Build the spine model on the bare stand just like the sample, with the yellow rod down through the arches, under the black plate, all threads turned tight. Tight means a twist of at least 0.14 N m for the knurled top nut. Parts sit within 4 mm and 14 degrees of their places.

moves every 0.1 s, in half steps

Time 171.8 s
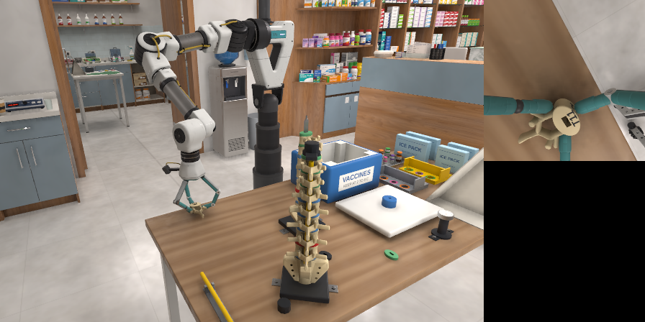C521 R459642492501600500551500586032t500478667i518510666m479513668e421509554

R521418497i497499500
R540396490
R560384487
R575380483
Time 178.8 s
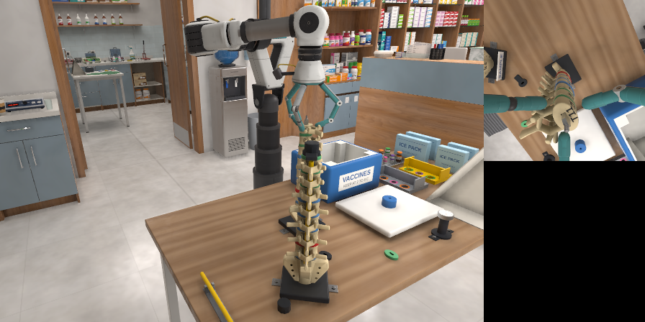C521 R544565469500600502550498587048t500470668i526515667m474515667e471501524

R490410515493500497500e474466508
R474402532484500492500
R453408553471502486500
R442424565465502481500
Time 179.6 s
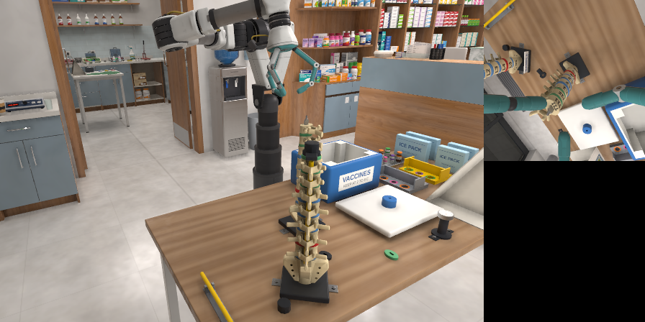C521 R534545479512597478552513584048t500470668i526515667m474515667e445496534

hold
hold
hold
B501501500
B508503500
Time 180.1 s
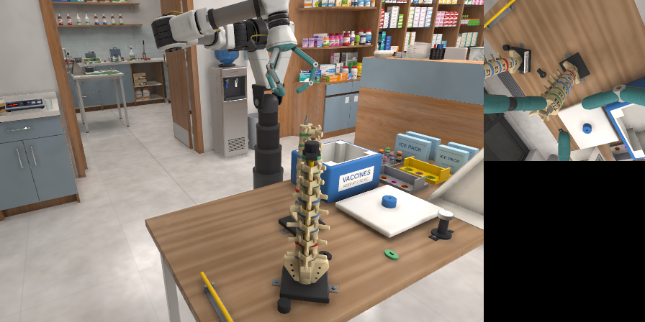C521 R534545480513597477552513584048t500470668i526515667m474515667e444496535

B522506500
B536509500
B547512500
B552514501
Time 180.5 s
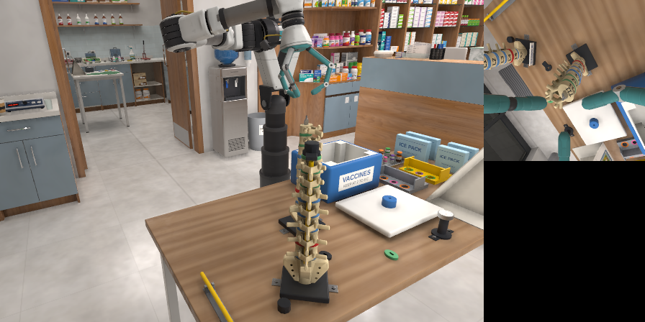C521 R542545472513597477552513584048t500470668i526515667m474515667e456496525

R502496505500500500500 B552514501
B546512500
B536508500
B521505501
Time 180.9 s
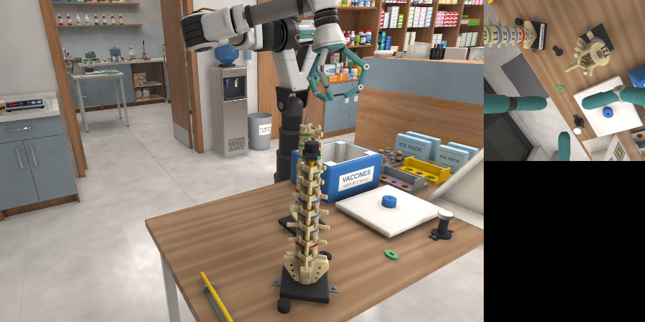C521 R562545457512597478552513585048t500470668i526515667m474515667e471496512

hold
hold
hold
hold
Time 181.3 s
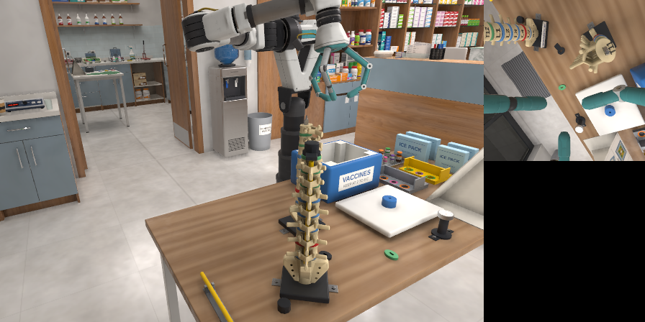C521 R562545456513597477552513585048t500470668i526515667m474515667e472496510

hold
hold
hold
hold
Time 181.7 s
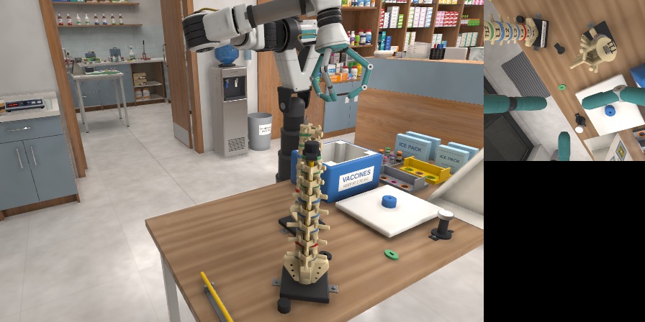C521 R562545456513597478552513585048t500470668i526515667m474515667e473496510

hold
hold
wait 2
R501496503e497508501
Re500514500
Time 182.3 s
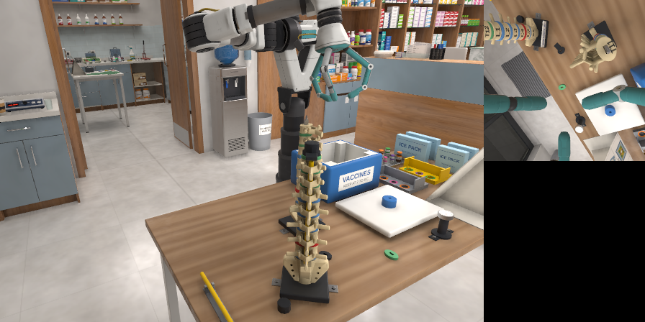C521 R562545456513597478552513585048t500470668i526515667m474515667e473497510

R500494504e501520498
Re501526498
Re504530497
Re504534495
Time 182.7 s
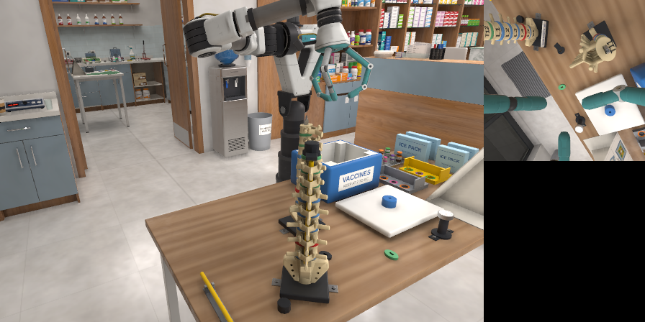C521 R562545456513597478552513585048t500470668i526515667m474515667e473500510

Re507536495
Re508540493
Re508542493
Re509544491
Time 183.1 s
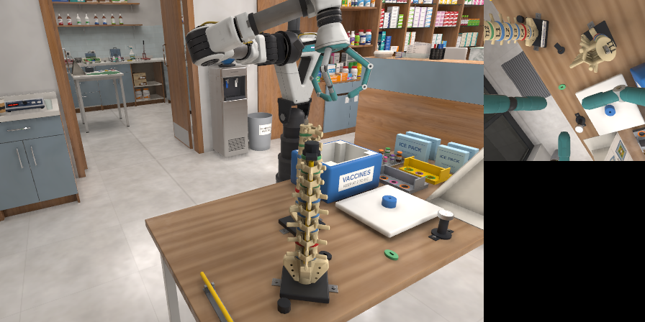C521 R562544456513597477552513585048t500470668i526515667m474515667e475506508

R501496503e509542491
Re511538492
Re509536491
Re511536492
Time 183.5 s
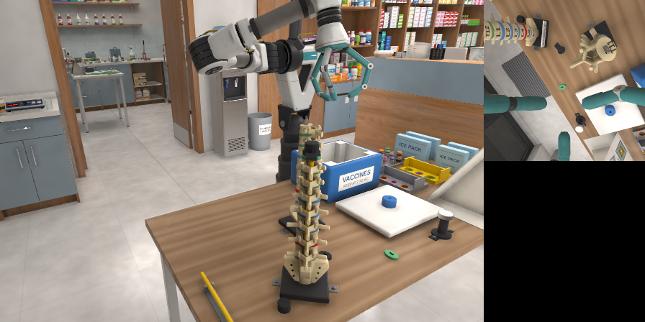C521 R562544456513597477552513585048t500470668i526515667m474515667e477512507

R501500503e509534491
Re506528492
Re504520495
hold
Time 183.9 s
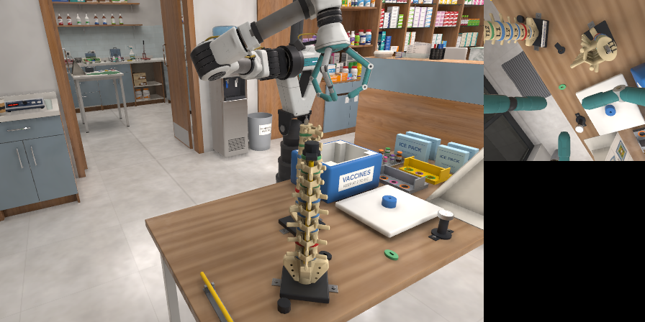C521 R562545456513597477552513585048t500470668i526515667m474515667e479516505

hold
Re500506500
hold
hold
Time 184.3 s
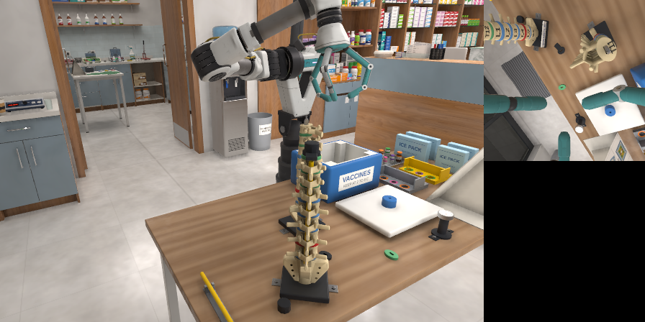C521 R562545456513597478552513585048t500470668i526515667m474515667e479517505

hold
hold
R511522496502504501500
R521548488504510500500
R535580479509516500500
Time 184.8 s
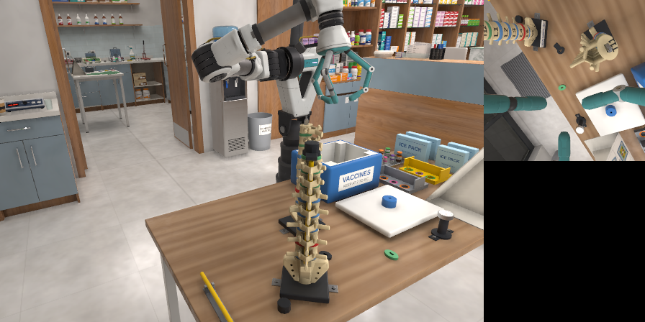C521 R563546455513597478553512584048t500470668i526515667m474515667e480518504

R545600471511520501500
R550612466511522501500e537532478
R552620465511522501500e542530478
R552622465511522501500
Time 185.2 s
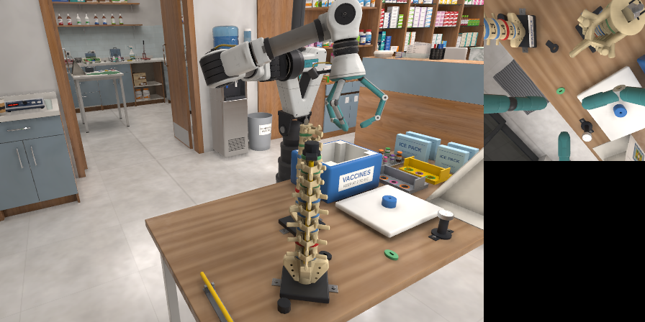C521 R570562451510598483561508579048t500470668i526515667m474515667e486522501

R552622465511524501500
R552622465508524502500
R555624464508524502500
R555624464508524502500
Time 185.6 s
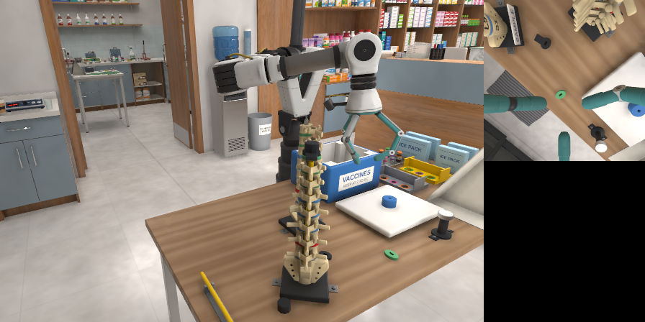C521 R579585444507599489572503569048t500470668i526515667m474515667e495528497

R552624465510524503500e574542480
R552622465510524503500e579542483
R552622465509524504500e587544484
R553622463507524503500e595548488
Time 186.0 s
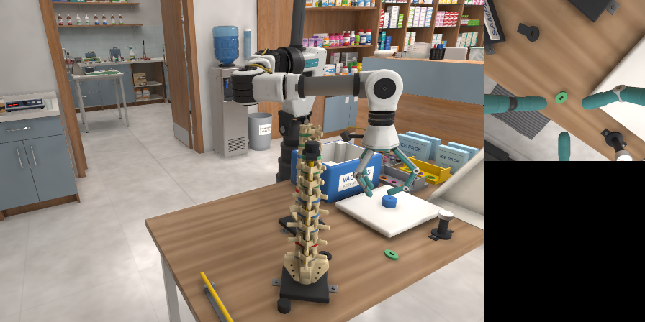C521 R586602439504600494580501560048t500470668i526515667m474515667e508535494

R552622465507524503500
R550620466507522503500
R544616472505520503500
R500500500500500500500
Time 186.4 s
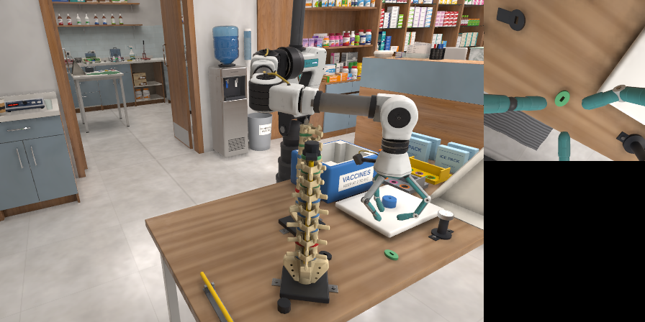C521 R593618435502600497586500552048t500470668i526515667m474515667e519540493

R498498495
hold
hold
hold
hold
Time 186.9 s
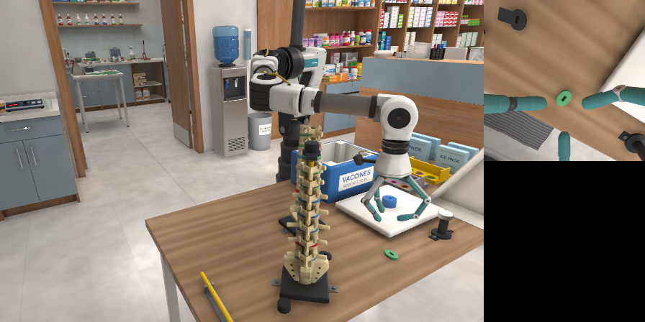C521 R592618434502600497586500551048t500470668i526515667m474515667e519540493

Re501484498
Re501464498
Re504446495
Re508438497
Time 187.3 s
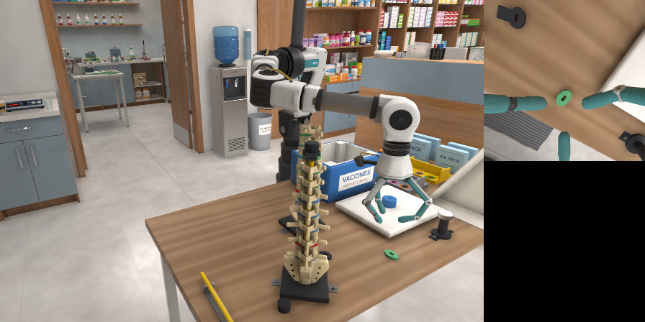C521 R593618433502600497586500551048t500470668i526515667m474515667e519535493

Re512434499
Re518436500
Re521436501
Re525438503
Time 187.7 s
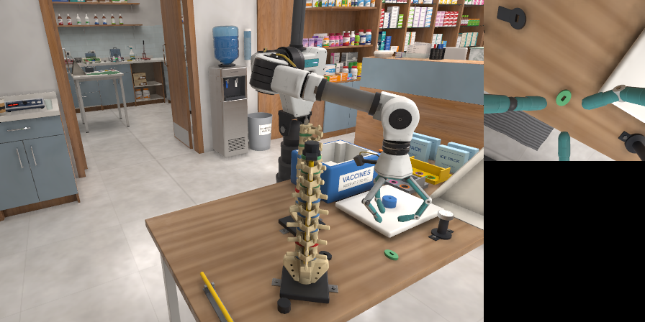C521 R593618434502600497586500551048t500470668i526515667m474515667e521525493

Re531440504
Re535442506
Re539444507
hold
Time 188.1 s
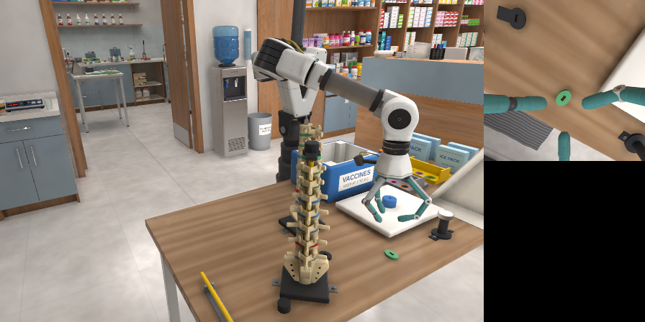C521 R593618434502600497586500551048t500470668i526515667m474515667e526514494

hold
hold
hold
hold
R503500504
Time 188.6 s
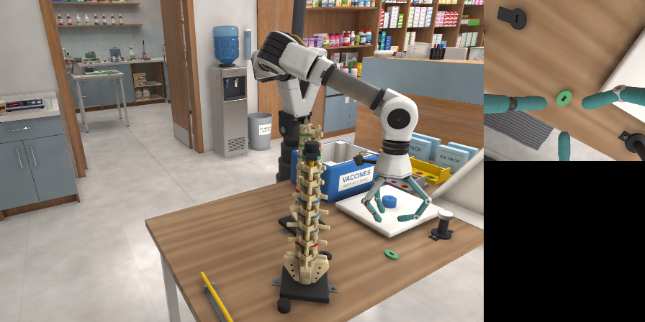C521 R593618434502600497586500551048t500470668i526515667m474515667e527511494

R509518500502504501500
R519540493502506501500e535552492
R525564490504510502500e550572493
R528582489503512504500e564582495
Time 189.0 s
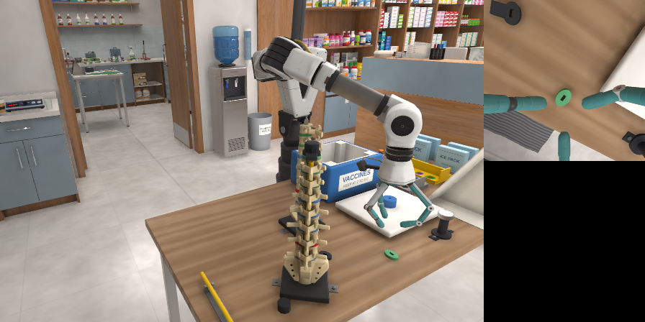C521 R595623432501600499587500549048t500470668i526515667m474515667e531517494

R521580493e561572498
R515570496502506501500
R507544499
hold
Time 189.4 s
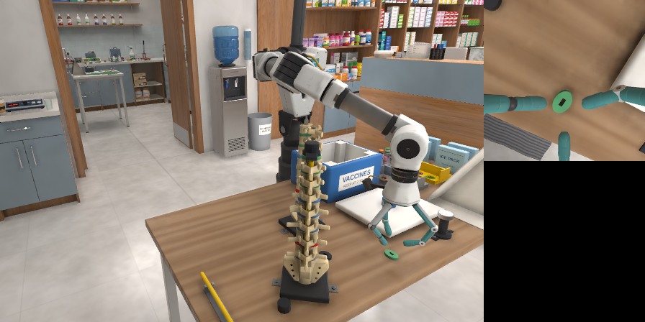C521 R598635431500600500589500545048t500470668i526515667m474515667e539526494

R501506503
hold
hold
hold
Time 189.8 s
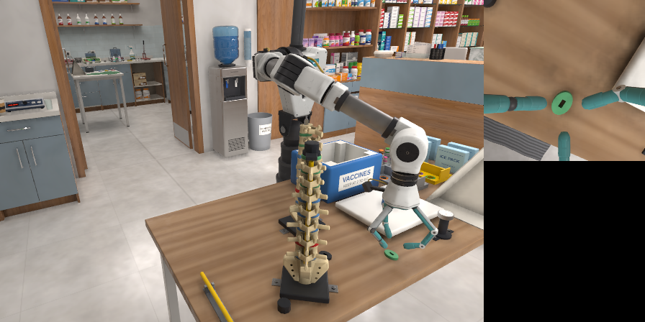C521 R598636431500600500589500545048t500470668i526515667m474515667e539527494

hold
hold
R498496504
R496496503
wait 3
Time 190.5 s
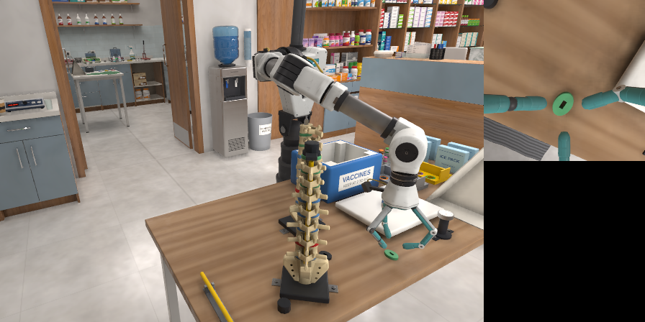C521 R597636431500600500589500545048t500470668i526515667m474515667e539527494

hold
R504522502499504502500t500505500i496497500m504498500
R504546500499506502500
R506558501499506502500t500505500i496498500m504498500
R503548499t500505500i496498500m504498500
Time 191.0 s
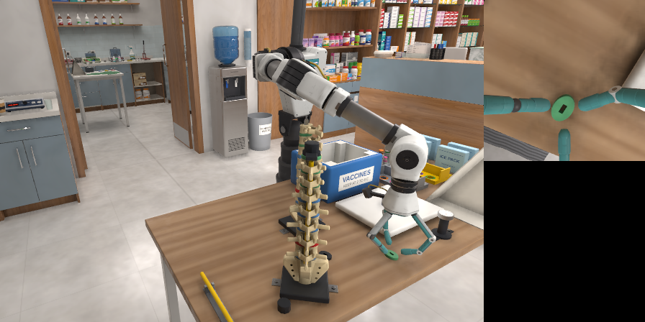C521 R598642431499600500590500543038t500475668i522513667m478513667e542531494

R501530503t500505500i496498500m504498500
Rt500505500i496498500m504498500
Rt500504500i496498500m504498500
Rt500500501i499500500m500499500
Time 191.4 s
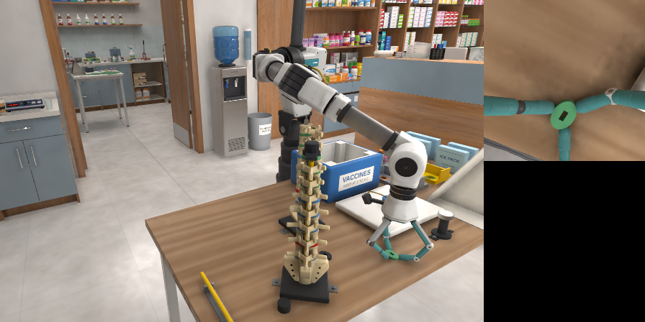C521 R598645430499600500591501542029t500480667i518511668m482511667e543534494

Rt500502499i497498498m503498498
Rt500503498i495497497m504497497
Rm505497498
hold
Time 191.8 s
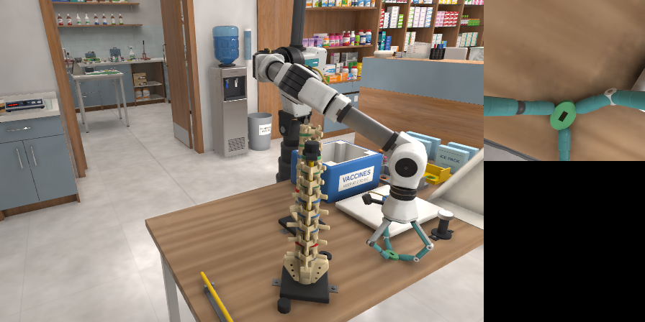C521 R598646430499600500591501542028t500480666i518510666m482510666e543534494

R500494504t500503500i496497499
R500488504
R500482504
R501474503
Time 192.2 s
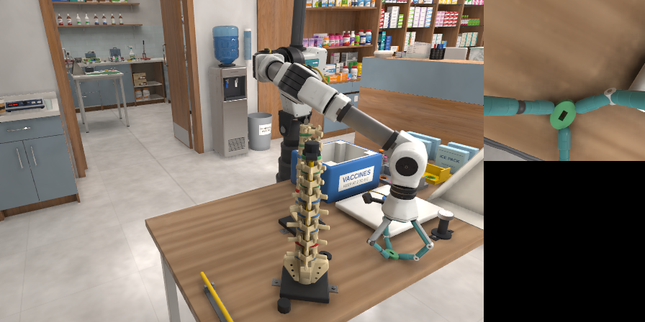C521 R598644431499600500591501542028t500480667i518510667m482510667e542533494

R500456504m504498498e496476498
R498440508500502500500e487462498
R492418525500512500500e458448495
R485398546500522500500e427440494
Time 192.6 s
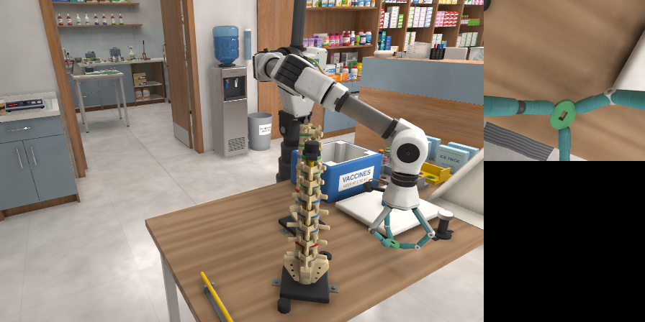C521 R598635432500600500592501539028t500480667i518510667m482511667e539527494

R476390568500534500500e408428498
R470388585500544500500e404416505
R467390595500550500500e400430510
R465392601502552501500e396444514
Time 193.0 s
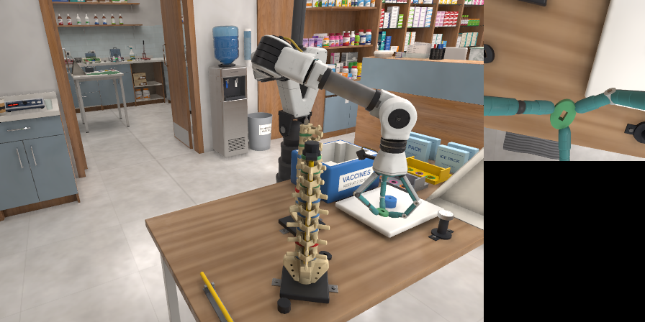C521 R593618445500600499599500517028t500480667i518510667m482511667e523514494

R463392600502552501500
R460390596502552501500
R457388590502554501500
R450386585502554501500
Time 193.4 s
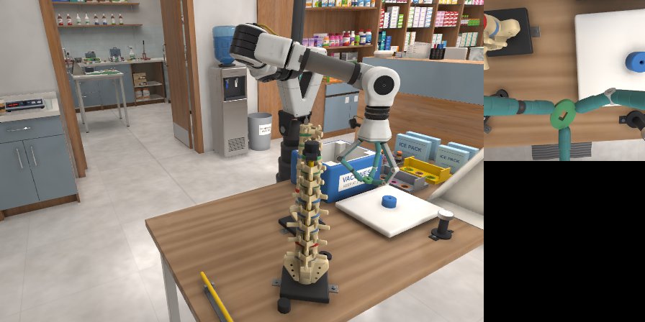C521 R587603458500600499600500491028t500480667i518510667m482511667e507505497

R442384574502556501500e416456535
R437380563502556501500e417458540
R429380550502556501500e417462542
R424380539502556501500
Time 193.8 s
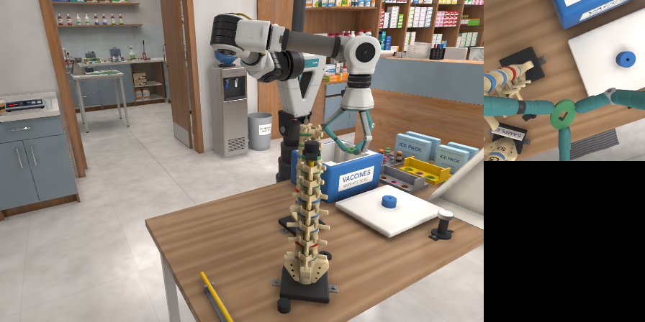C521 R576582468500600499591500458028t500480667i518510667m482511667e493498503

R419380525502556501500
R415380515502554501500
R412382507502554501500e431490542
R408384502502552501500e439492539
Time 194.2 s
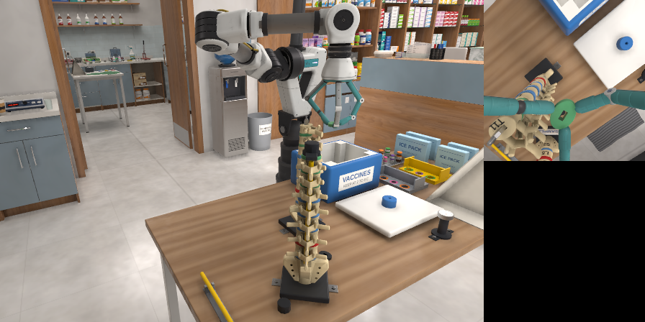C521 R562563470500600499574499433028t500480667i518510667m482511667e481496510

R409386501501552503500e446492538
R411392500501550503500e453496533
R428422498501542503500
R445454500499532502500
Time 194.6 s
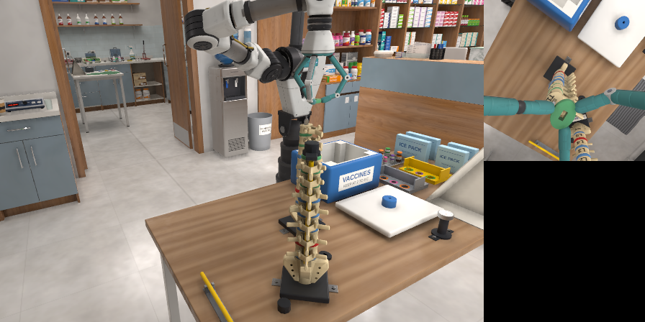C521 R549548470500600500554500416028t500480667i518510667m482511667e472495516

R466482501
R484492501500510500500
hold
hold
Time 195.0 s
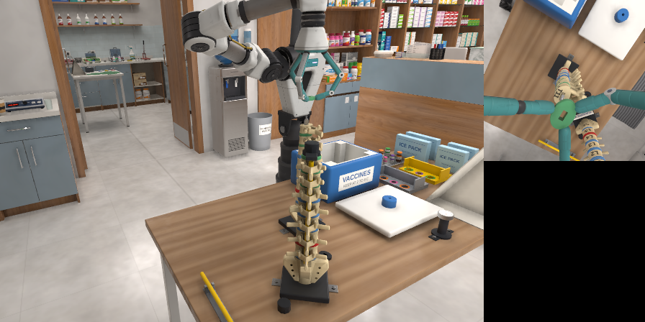C521 R546547469500600500548500413028t500480667i518510667m482511667e470496517

R500498504499500502500
R500498504
hold
Rt500504498m503497498
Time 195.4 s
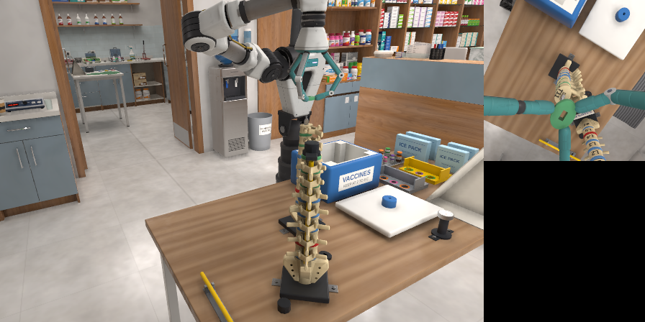C521 R545547469499600500549500413028t500480667i518510667m482511667e470496517

hold
hold
R503498504
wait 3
R497514501503500499500
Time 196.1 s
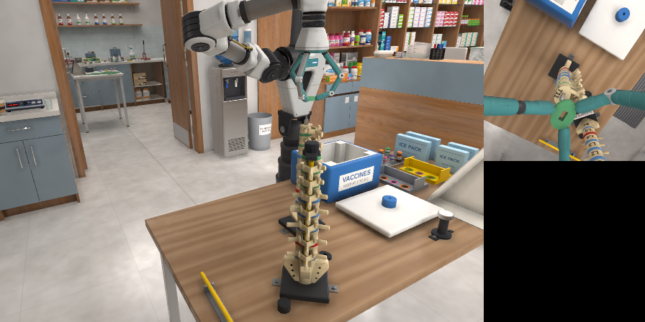C521 R546547469499600500549500413028t500480667i518510667m482510667e470496517

R496532500505500498500
R493546501
R495550502504500497500
R496546503
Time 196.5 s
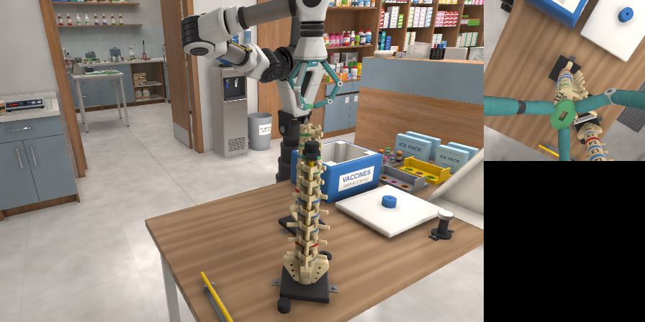C521 R545553469500600502549502413028t500480667i518510667m482510667e469499516

R500540504
R501536503
R501532503e495508502
R501530503e495508502
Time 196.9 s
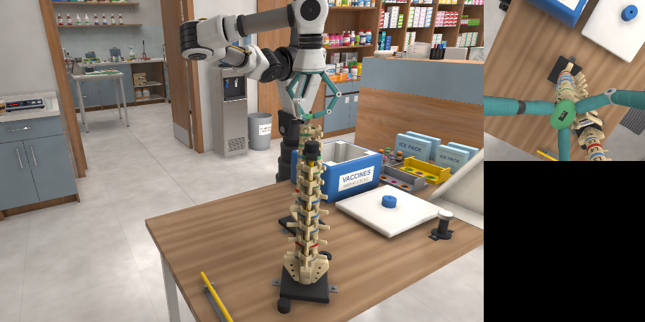C521 R545559469501600503549502413028t500480667i518510667m482510667e468502516

R500526504e496510500
R500518504
R501510503
hold
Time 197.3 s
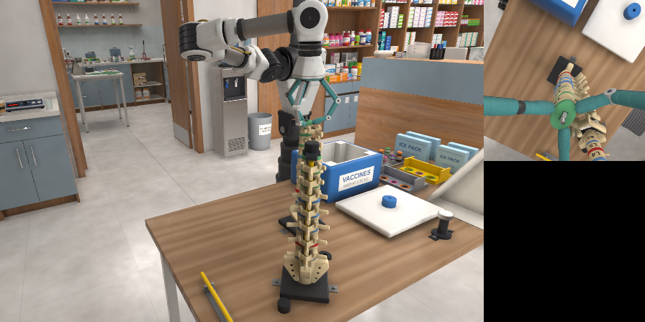C521 R545564469501600503549502413028t500480667i518510667m482510667e467503516

hold
hold
Rt500502499i497497498m503498499
Rt500501500i499499500m501499500
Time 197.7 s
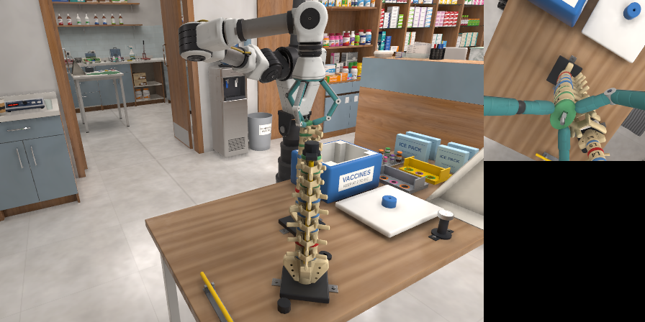C521 R545564469501600502549502413028t500480667i518510667m482510667e467503516

Rt500499500i501500500m499500500
Rt500499500i501501500m499501500
Rt500498500i502501500m498501500
Rt500498500i502502500m498501500
Rt500494500i505503500m495503500
Rt500493500i506504500m494504500
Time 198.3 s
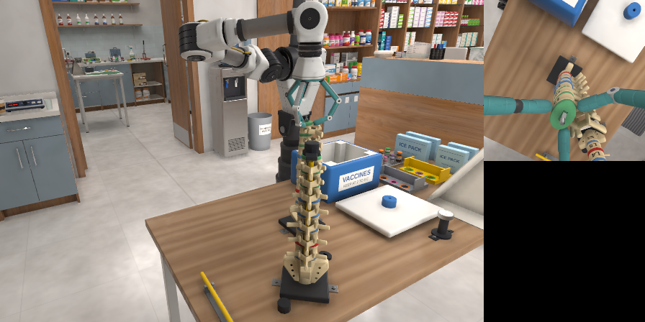C521 R545564469501600502549502413035t500477667i521512668m479512667e467503516

Rt500494500
hold
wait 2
R500496504
R500494504
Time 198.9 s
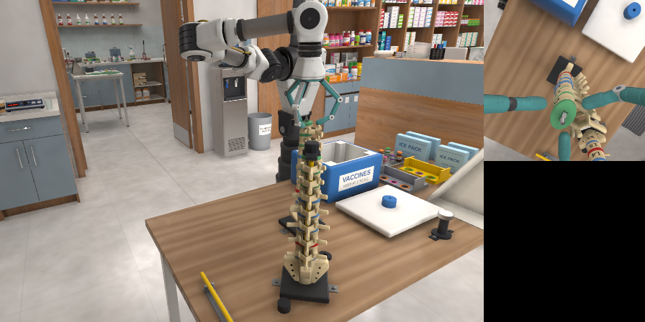C521 R545564469501600502549502413048t500470667i526515668m474515667e467503516

R501490503
R501478503
R503462508500498500500
R505440522500490500500
